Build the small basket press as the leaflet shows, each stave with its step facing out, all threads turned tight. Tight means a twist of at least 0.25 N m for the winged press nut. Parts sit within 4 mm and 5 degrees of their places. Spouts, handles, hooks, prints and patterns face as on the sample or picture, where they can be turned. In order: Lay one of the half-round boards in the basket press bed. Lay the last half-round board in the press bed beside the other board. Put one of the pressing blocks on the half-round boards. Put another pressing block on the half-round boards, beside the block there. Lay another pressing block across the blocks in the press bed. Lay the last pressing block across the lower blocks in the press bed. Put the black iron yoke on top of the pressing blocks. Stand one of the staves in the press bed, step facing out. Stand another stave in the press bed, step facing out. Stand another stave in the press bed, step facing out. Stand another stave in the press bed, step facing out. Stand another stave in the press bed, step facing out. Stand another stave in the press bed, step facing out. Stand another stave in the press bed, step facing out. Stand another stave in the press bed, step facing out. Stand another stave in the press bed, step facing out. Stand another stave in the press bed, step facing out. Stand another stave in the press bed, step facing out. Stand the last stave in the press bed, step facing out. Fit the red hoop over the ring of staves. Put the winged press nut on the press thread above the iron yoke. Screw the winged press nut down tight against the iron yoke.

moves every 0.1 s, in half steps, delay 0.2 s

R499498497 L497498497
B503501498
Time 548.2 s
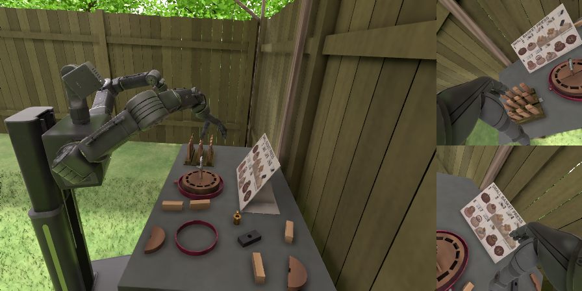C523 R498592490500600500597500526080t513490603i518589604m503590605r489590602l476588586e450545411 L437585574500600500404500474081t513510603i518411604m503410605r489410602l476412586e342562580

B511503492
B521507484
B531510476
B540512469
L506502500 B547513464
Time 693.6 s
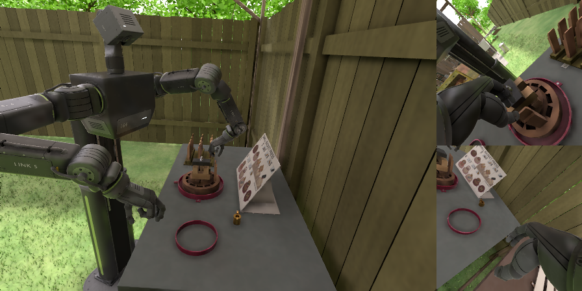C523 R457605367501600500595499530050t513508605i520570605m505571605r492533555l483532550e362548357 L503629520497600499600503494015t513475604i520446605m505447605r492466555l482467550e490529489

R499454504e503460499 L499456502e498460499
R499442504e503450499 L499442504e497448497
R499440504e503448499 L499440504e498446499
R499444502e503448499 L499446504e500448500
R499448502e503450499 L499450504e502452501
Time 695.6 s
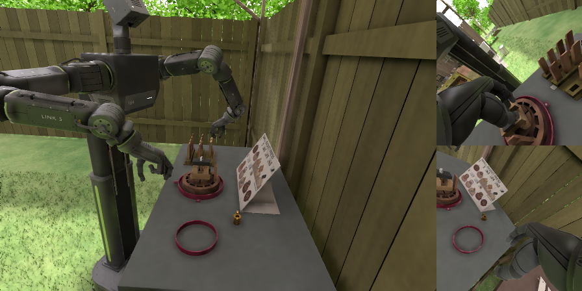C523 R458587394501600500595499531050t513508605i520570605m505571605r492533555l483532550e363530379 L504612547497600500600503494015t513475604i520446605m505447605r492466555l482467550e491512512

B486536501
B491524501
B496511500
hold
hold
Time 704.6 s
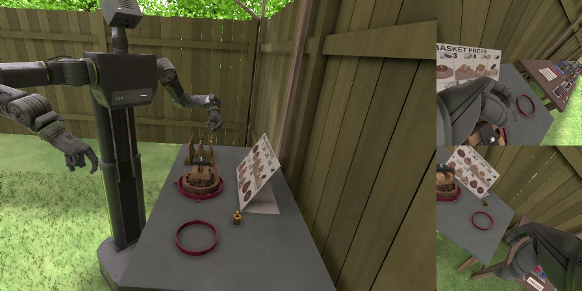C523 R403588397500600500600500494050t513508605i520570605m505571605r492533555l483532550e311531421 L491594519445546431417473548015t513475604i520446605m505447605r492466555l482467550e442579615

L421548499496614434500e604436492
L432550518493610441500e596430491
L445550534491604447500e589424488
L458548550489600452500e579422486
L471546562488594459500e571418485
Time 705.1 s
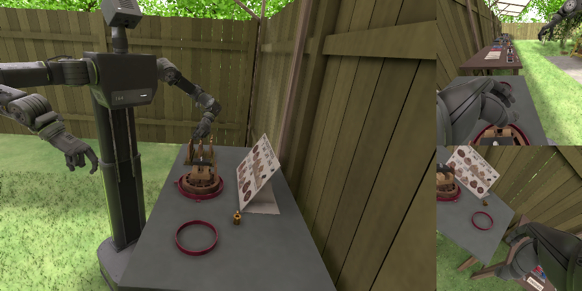C523 R403587397501600500600499494050t513508605i520570605m505571605r492533555l483532550e311531421 L473605517440579487481502598015t513475604i520446605m505447605r492466555l482467550e467567615

L483542571486590464500e562418486
L492536579487584469500e555412486
L501532582487578473500e547414484
L509524585487572478500e538416485
L514518588488566482500
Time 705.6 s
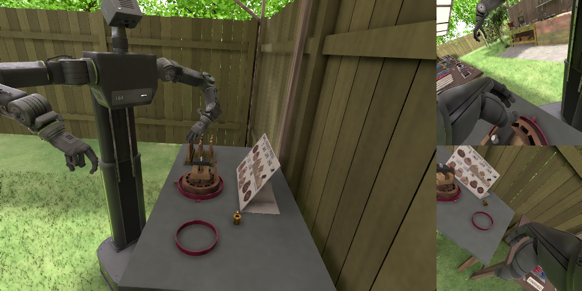C523 R403588397501600500600499494050t513508605i520570605m505571605r492533555l483532550e311530421 L468615532467594512551507586015t513475604i520446605m505447605r492466555l482467550e482549612

L518512589488560487500e526422484
Re500498500 L521506588489556489500e516424487
L523500587489552489500e509430488
L524494585488546491500
L526490581490542492500
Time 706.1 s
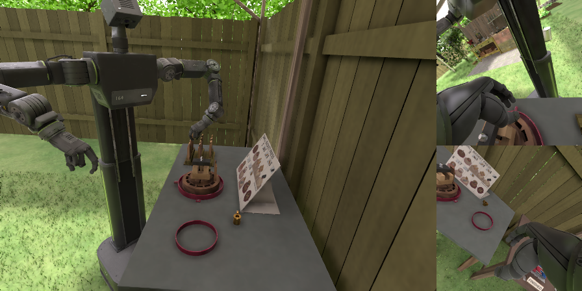C523 R403587397501600500600499494050t513508605i520570605m505571605r492533555l483532550e311530421 L472619551485598514586506552015t513475604i520446605m505447605r492466555l482467550e489530608

L525486579491538494500
L522484574491534494500
L522480569491530494500
L520480564491528494500
L517478559493524497500
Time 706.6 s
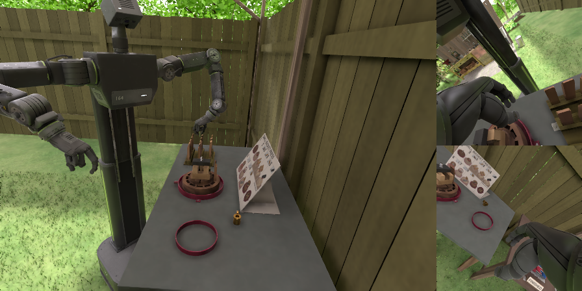C523 R403587397501600500600499494050t513508605i520570605m505571605r492533555l483532550e311531421 L478616568494599509597504523015t513475604i520446605m505447605r492466555l482467550e489515606

L515478553494522498500e490454492
L515478549494518498500e491458490
L513480544494516498500e494464487
L509482538494514498500
L506484533497512497500
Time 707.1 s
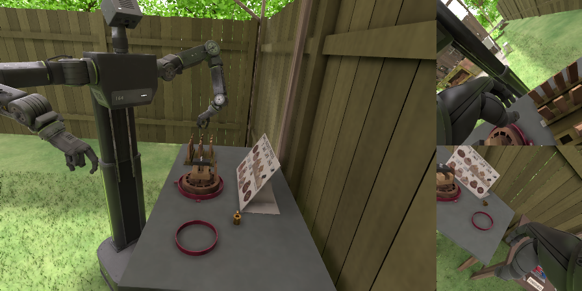C523 R403587397501600500600499494050t513508605i520570605m505571605r492533555l483532550e311531421 L482612580498600503600502506015t513475604i520446605m505447605r492466555l482467550e487504604

L506486528497508497500
L504488521498506499500
L502490516498506499500
L502494512
L500496506
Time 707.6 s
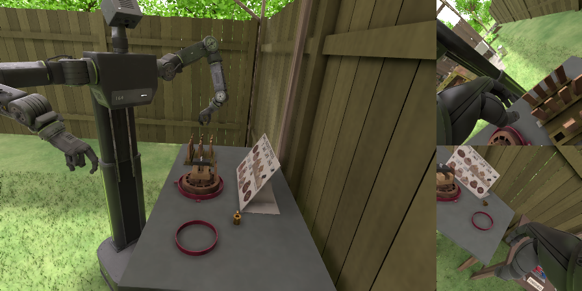C523 R403587397501600500600499494050t513508605i520570605m505571605r492533555l483532550e311530421 L484608586500600500600500498015t513475604i520446605m505447605r492466555l482467550e485499603

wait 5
L497500501
hold
hold
L487510501t500503500i500497500m500497500e507504494
L474524500
L455546499m500497500
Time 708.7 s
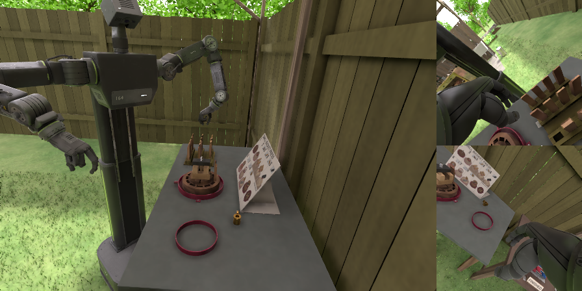C523 R403587397501600500600499494050t513508605i520570605m505571605r492533555l483532550e311530421 L484608587500600500600500497015t513475604i520446605m505447605r492466555l482467550e484498603

L438564499
L423580499
L414586500
L418582500
L429572500498500499500
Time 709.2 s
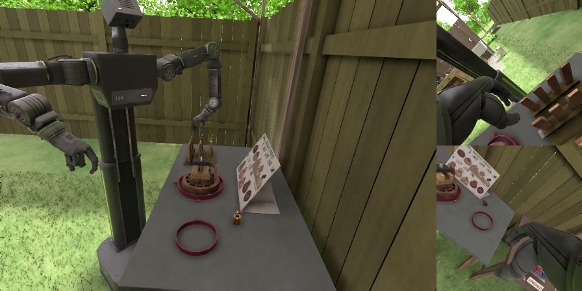C523 R403587397501600500600499494050t513508605i520570605m505571605r492533555l483532550e311531421 L472621587500600500600500497021t513477604i520444605m505444605r492466555l482467550e487506604

L447552498
L464534499
L480516501
L491506501
hold
